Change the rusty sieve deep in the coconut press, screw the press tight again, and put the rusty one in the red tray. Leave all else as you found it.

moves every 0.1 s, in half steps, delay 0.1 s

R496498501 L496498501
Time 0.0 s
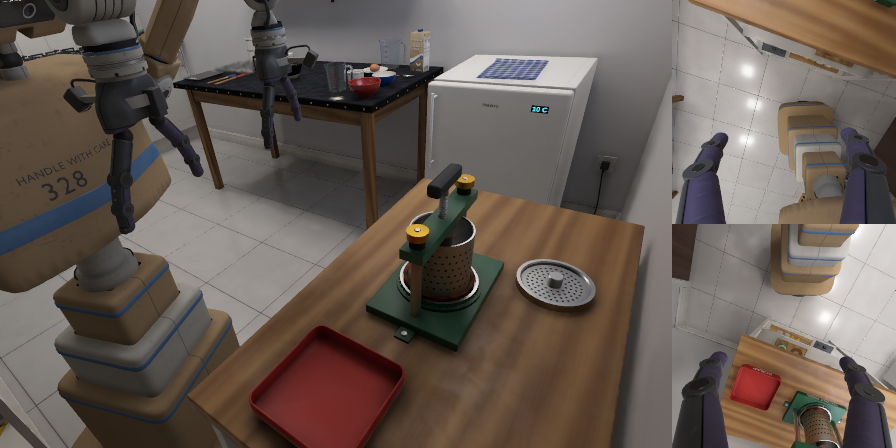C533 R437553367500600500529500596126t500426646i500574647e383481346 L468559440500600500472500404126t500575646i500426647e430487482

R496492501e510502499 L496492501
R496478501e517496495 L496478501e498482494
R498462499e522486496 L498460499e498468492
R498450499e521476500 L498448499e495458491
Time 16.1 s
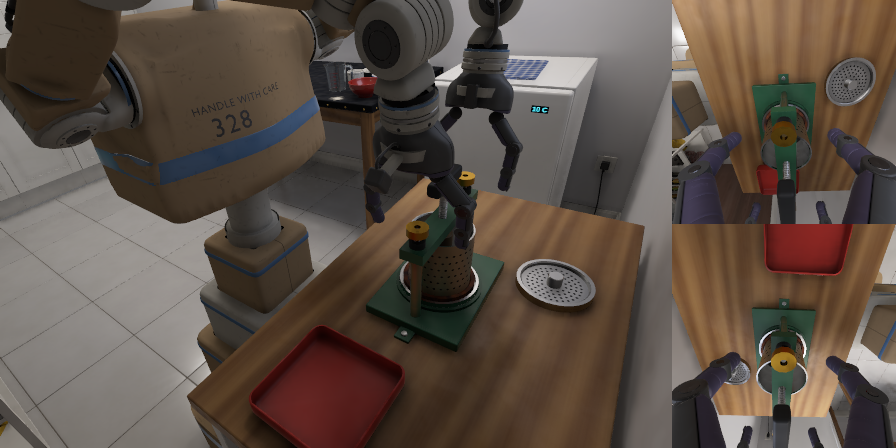C533 R519567357510598514420499560100t500441646i500558647e454484347 L544567390489598487580501440100t500559646i500442647e536490454

hold
hold
hold
hold
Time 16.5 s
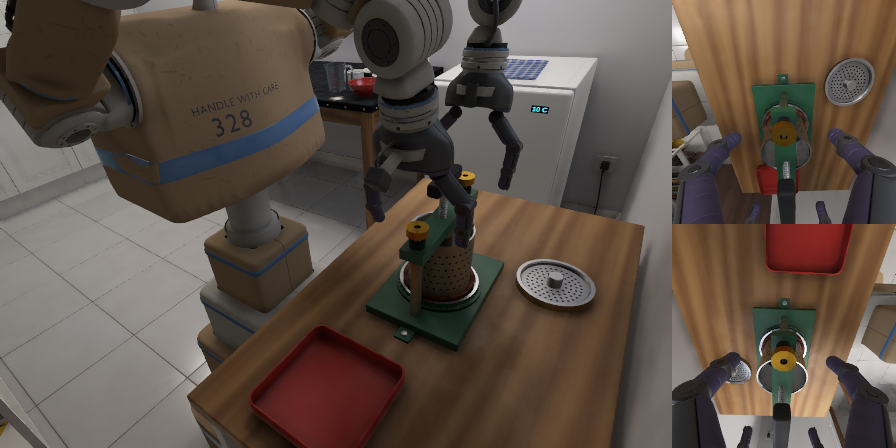C533 R519567357510598514420500560100t500441646i500558647e454484347 L544567390489598486580500440100t500559646i500442647e536490454

hold
L497498503
hold
L497500503
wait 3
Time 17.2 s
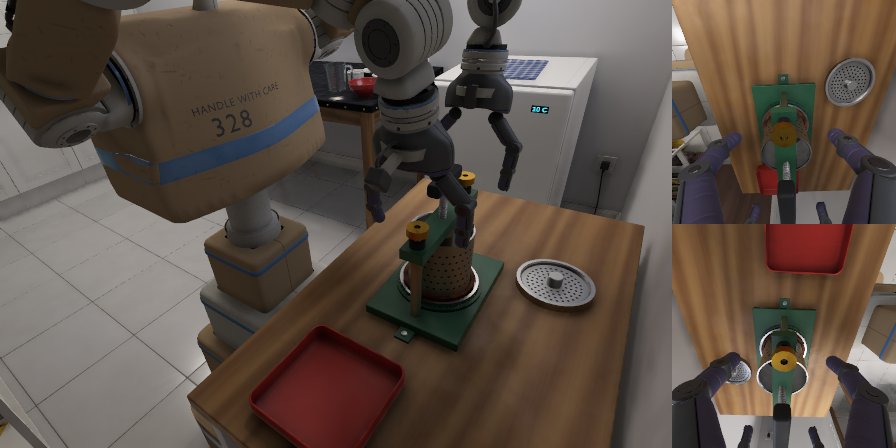C533 R519567357510598514420500560100t500441646i500558647e454484347 L544567390489598486580500440100t500559646i500442647e537490454

L487498512
L475500522
L470502526
L471502528e511494522
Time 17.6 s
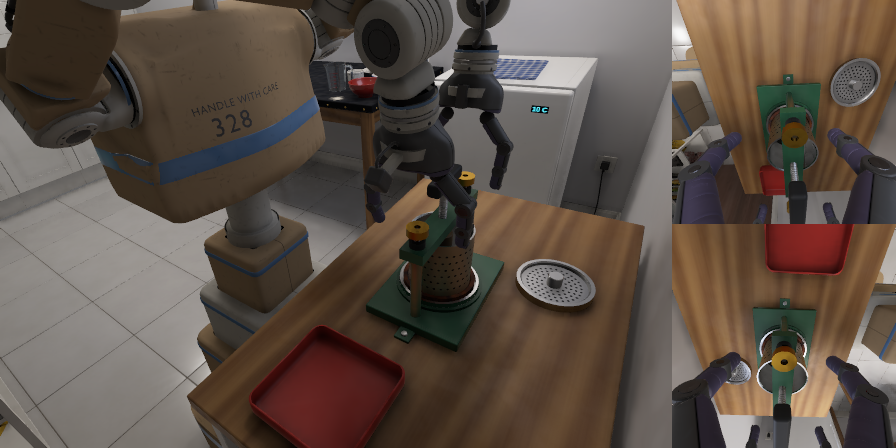C533 R519567357510598514420500560100t500441646i500558647e454484347 L540567392489598486580500440100t500559646i500442647e538490457

L476500545
L480498558
L467498552
L448498530t500497501
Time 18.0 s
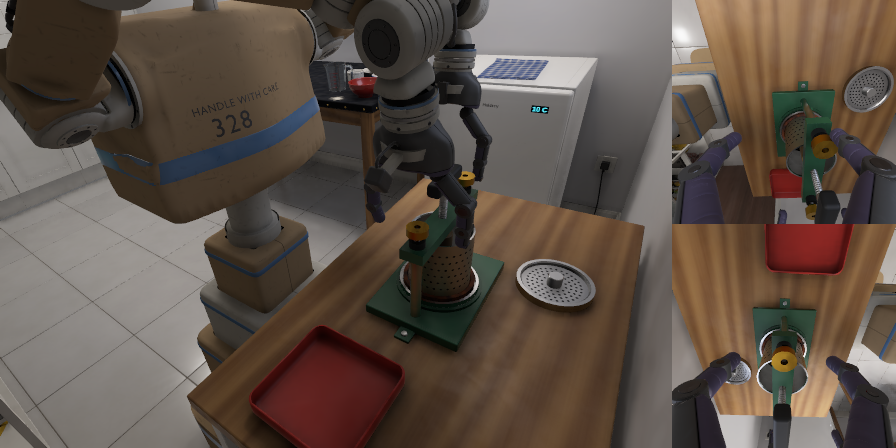C533 R519567357510598514420500560100t500441646i500558647e454484347 L536568402490598486580500440103t500561645i500442647e542488465

L448496493t500497501
L459496460t500498501
L489498449
L520500454t500502500
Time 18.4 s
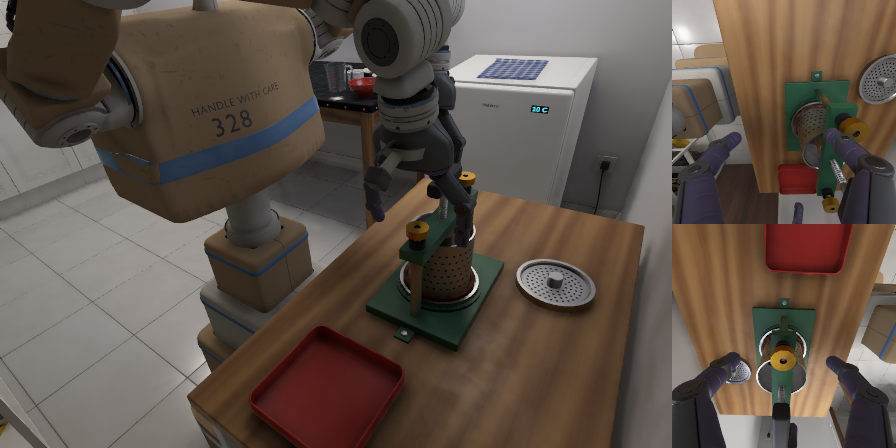C533 R519567357510599514420500560100t500441646i500558647e454484347 L527568399490598486580500440097t500555647i500442647e542488464

R499498502 L542500481t500505500
L553500511t500507499
L539500540t500504499
L511498557
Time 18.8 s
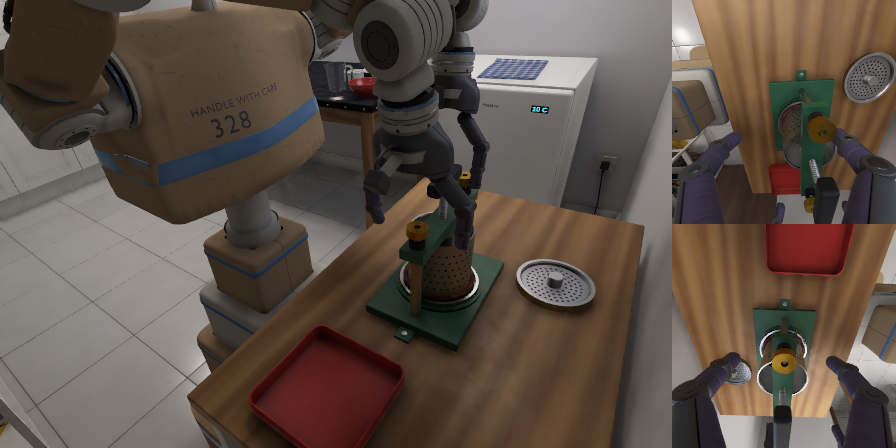C533 R519567356510598514420500560100t500441646i500558647e454484347 L535568396489598486580500439104t500562646i500442647e540489460

L476496551t500496500
L450496530t500495501
L447498491t500495501e488496483
L461498460e475496457
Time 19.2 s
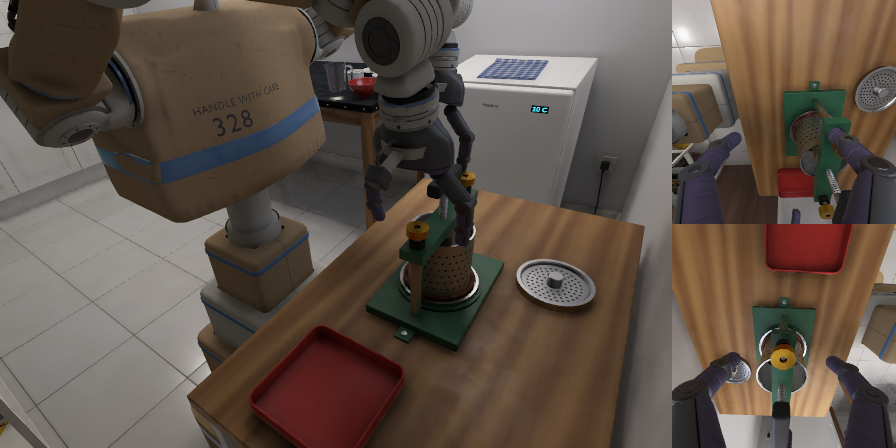C533 R519567358510599514420500560100t500441646i500558647e454484347 L530568404490598486580500440100t500558646i500442647e544488468

L491498450
L522498456
L550500479t500504499
L567500494t500506499
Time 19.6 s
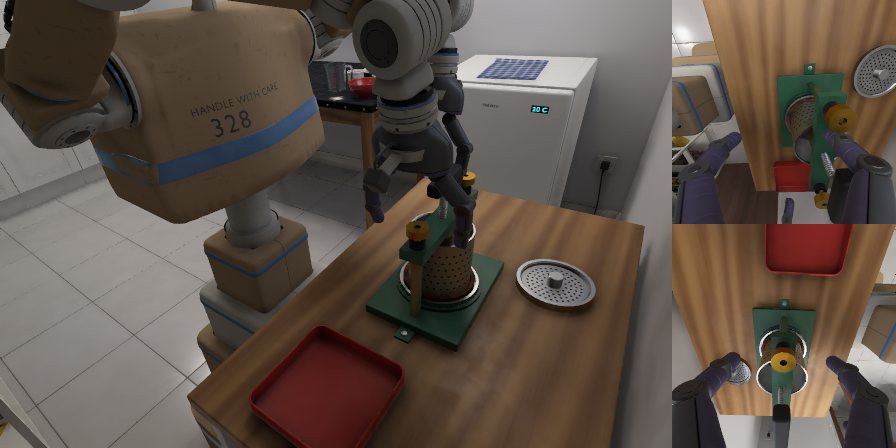C533 R519567357510598514420500560100t500441646i500558647e454484347 L530568394489598486579500439097t500555647i500442647e539488460

L569496492
L558490476
L529492479t500499500
hold
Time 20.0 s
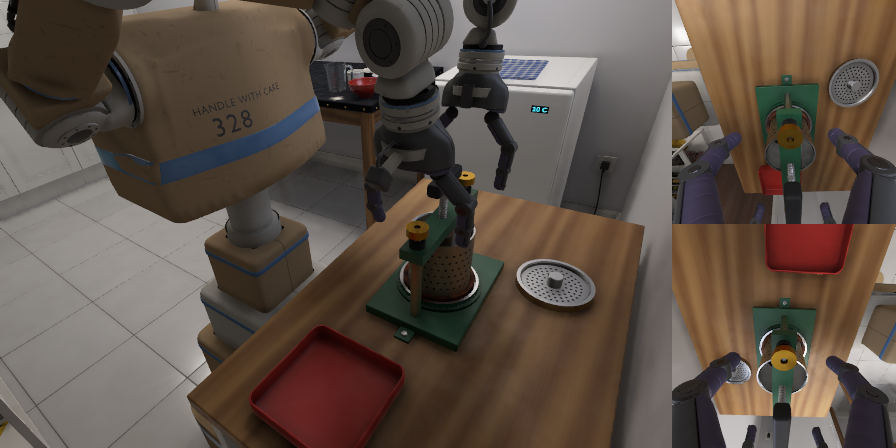C533 R519567357510599514420500560100t500441646i500558647e454484347 L543567391489598486580501440101t500560646i500442647e537489456

L498496501
hold
hold
hold
R497500503t500506500i500495499 L495500504t500494500i500506500
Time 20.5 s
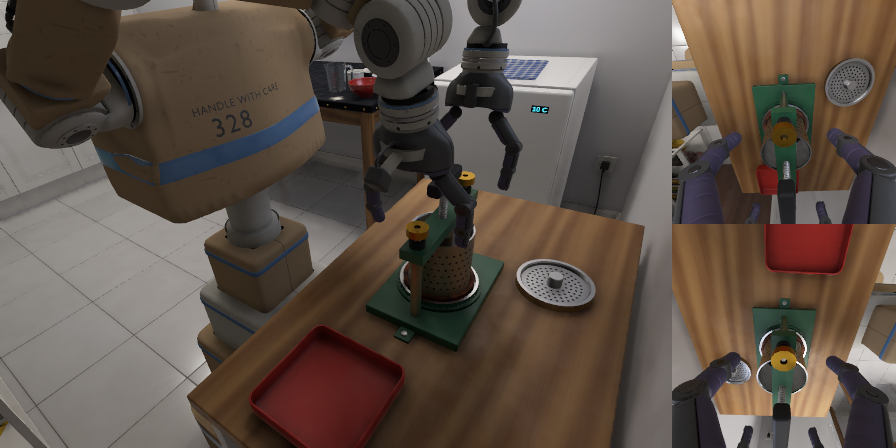C533 R519567357510598514420500560100t500441646i500558647e454484347 L544567390489598486580500440100t500558646i500442647e536489454

R495500504t500512500i500489499 Lt500488500i500512500
Ri500489499 L495500506i500512500
Rt500508500i500487500 Lt500492500i500512500
Rt500504500i500487500 Lt500496500i500512500
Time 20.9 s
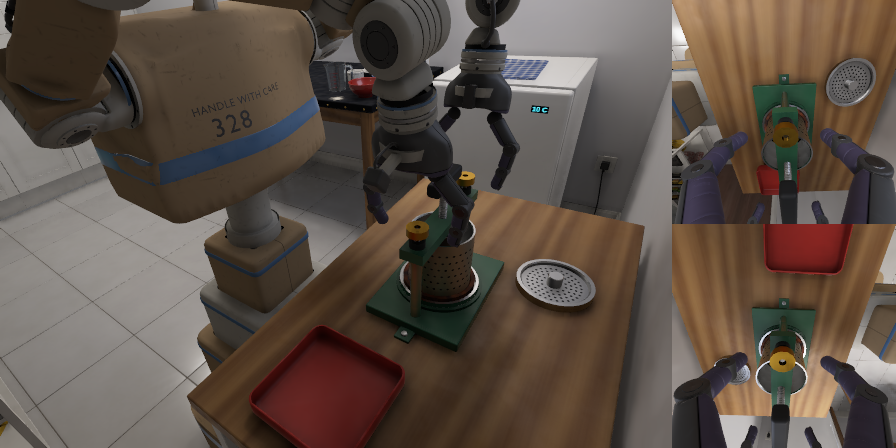C533 R519567357510598514420500560081t500451646i500549646e454484347 L543567390489598486580500440081t500549646i500451647e537489455

Rt500504500i500487500 Lt500496500i500512500
Rt500505500i500488500 Lt500495500i500512500
Rt500507500i500488500 Lt500493500i500512500
Rt500511500i500489500 Lt500489500i500512500
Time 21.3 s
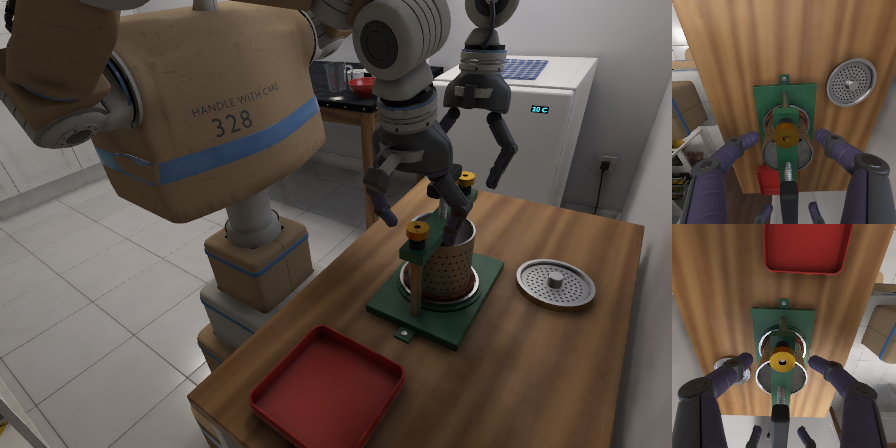C533 R519567357510598514420500560061t500457646i500535646e454484347 L543567390489598486580500440062t500543646i500465647e537490455

Rt500512500i500489500 Lt500488500i500512500
Rt500512500i500489500 Lt500488500i500512500
Rt500512500i500489500 Lt500488500i500511500
Rt500512500i500496500 Lt500488500i500505500
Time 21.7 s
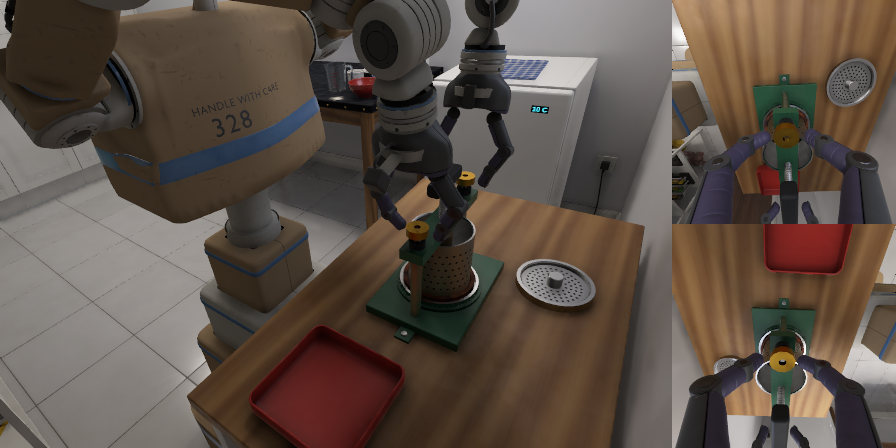C533 R519567357510599514420500560035t500470646i500522646e454484347 L543567390489598486580500440035t500530646i500478647e537490455

Rt500512500i500501500 Lt500488500i500504500
Rt500501499i500495498 Lt500497499i500508497
Rt500504497i500485495 Lt500494496i500517493
Rt500508495i500477491 Lt500490495i500523490
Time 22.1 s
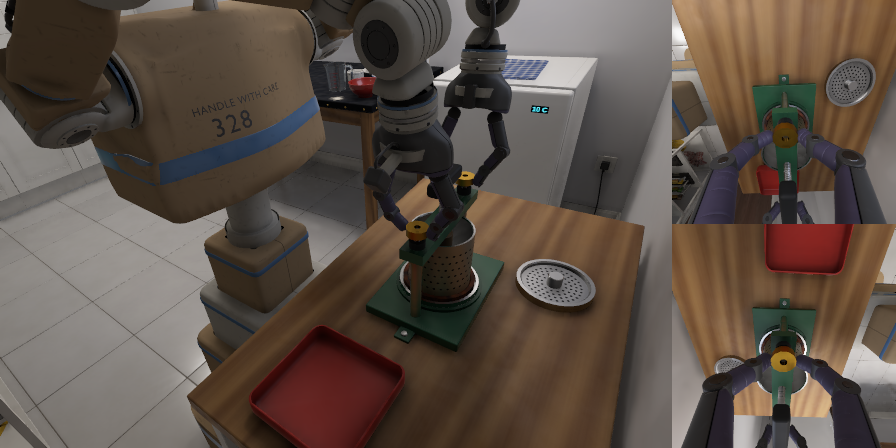C533 R519567357510598514420500560026t500478647i500521647e454484347 L543567390489598486580500440025t500522647i500481648e537489455

R497496503t500511496 L499496502i500520491
R498484501t500513496i500481493 L498484501t500486495i500519492
R498470501i500482493 L498472501
R498464501 L499464502
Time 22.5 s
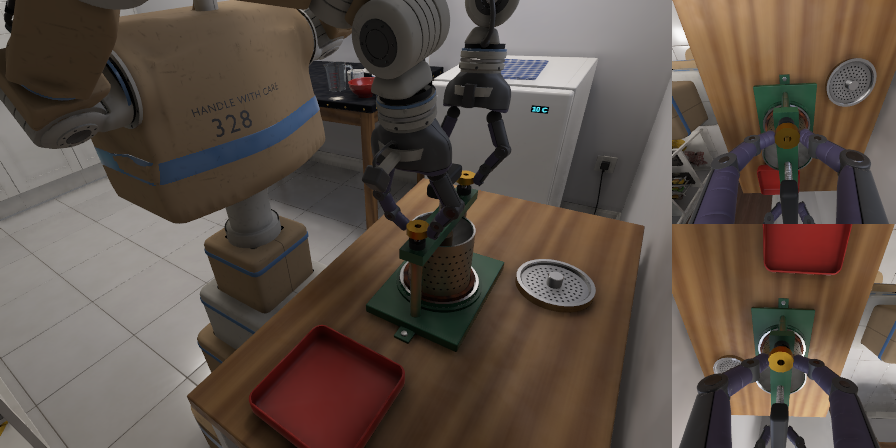C533 R519566357510598514420500560024t500476646i500516646e453484347 L543566390489598486580500440024t500524646i500484646e536489455

R493464504 L495462506
R480468516 L478466517
R459472531e470472497 L459472531
R435480549 L438480550
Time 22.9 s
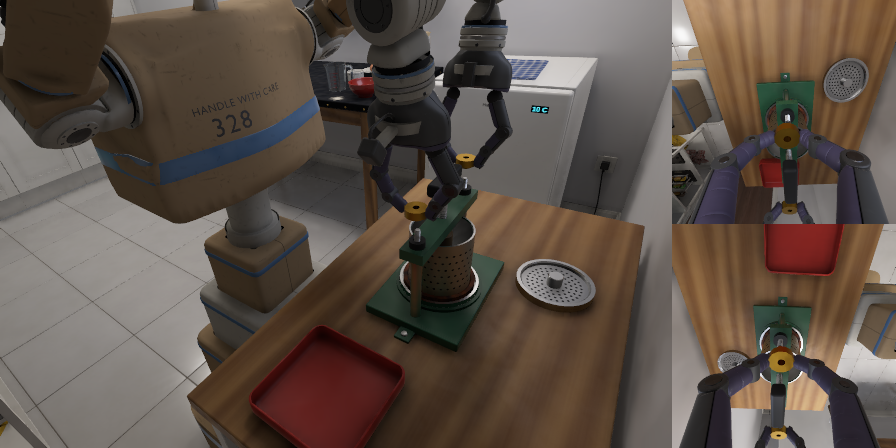C533 R517559358510598514420500560023t500477646i500517646e451480349 L542559392489598486580500440023t500524646i500484646e535485456

R418490562 L419490564
R413506566 L414508568e527498548
R420528560 L420528562e524508532
R439558546 L437558548e527528513
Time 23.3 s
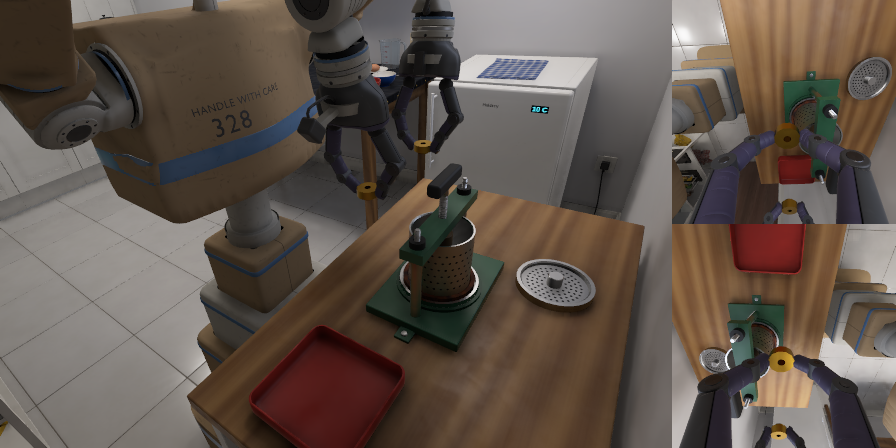C533 R501558370511599513420501560023t500477646i500517646e440474343 L526558403490598486580499440023t500524646i500484646e540482468

R456584534 L454584535e527546494
R476596518 L478598517e525556480
R488604508 L490606509
R495604504e547560490 L495604506
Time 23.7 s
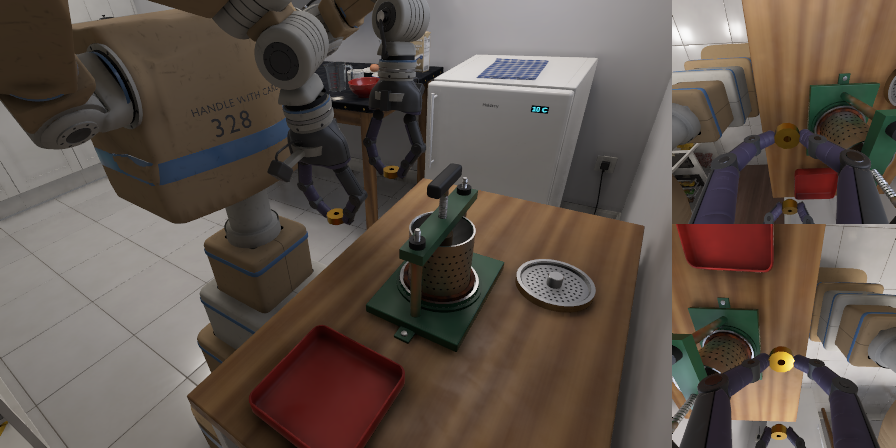C533 R492575377510599514420500560023t500477646i500517646e443481339 L516575411490598486580500440023t500524646i500484646e545490468

R497604503e545564491 L497604503
R496598501e542568494 L496598501
R498588501e536566495 L499588502
R498564501e524550497 L499564502
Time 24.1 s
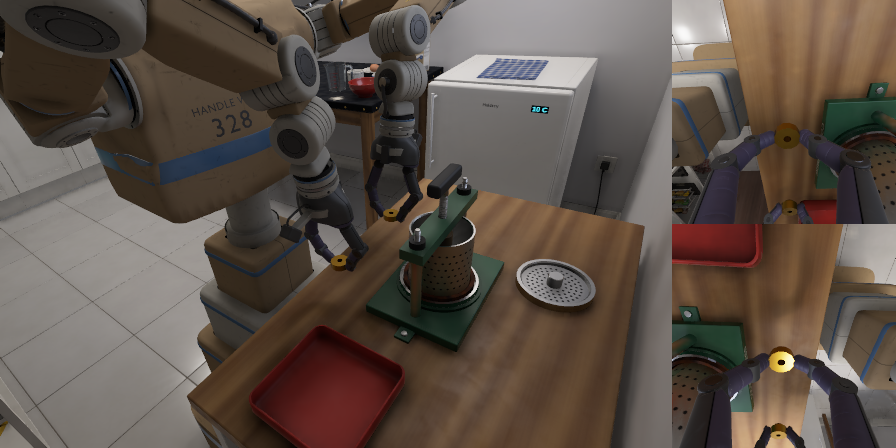C533 R491597378510599514420499560023t500477646i500517646e453494337 L516597411489598487580501440023t500524646i500484646e549505462

R498538501 L499538502
R496516501 L496514501
hold
hold
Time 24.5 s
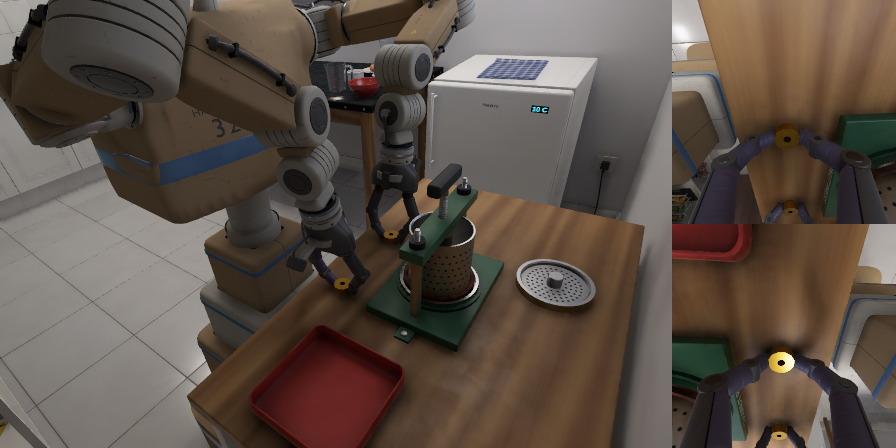C533 R491607378510598514420500560023t500477646i500517646e456502337 L516607411489598486580500440023t500524645i500484646e549512460

L501498502
Rt500510497i500486495 L501500502t500490497i500515495
R498500501t500503499i500495498 Lt500497499i500505498
Rt500499500i500501500 L498500501t500501500i500499500
Rt500497500i500503500 Lt500503500i500497500
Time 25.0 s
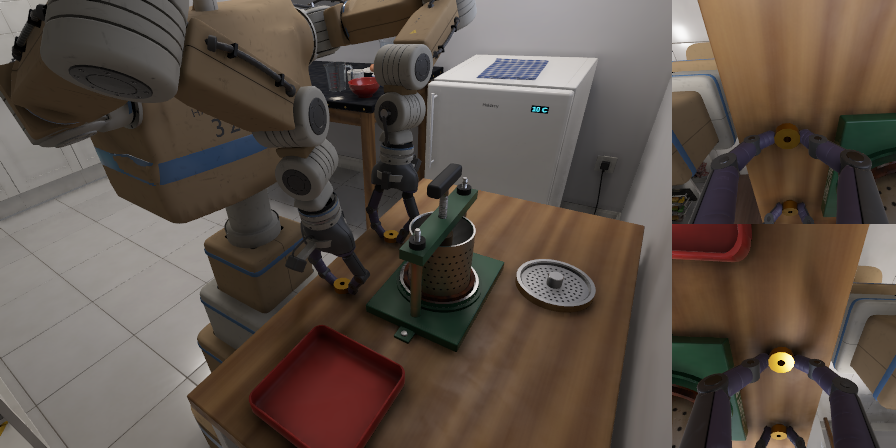C533 R491607377511598514420500560025t500476646i500517646e456502337 L516607411489598486580500440025t500525646i500483646e550512460

Rt500495500i500505500 L498498501t500505500i500495500
R498488501t500487500i500517500 L499488502t500513500i500482500
R498470501t500486500i500519500 L498470501t500514500i500480500
R498438501t500493500i500513500 L498440501t500506500i500488500
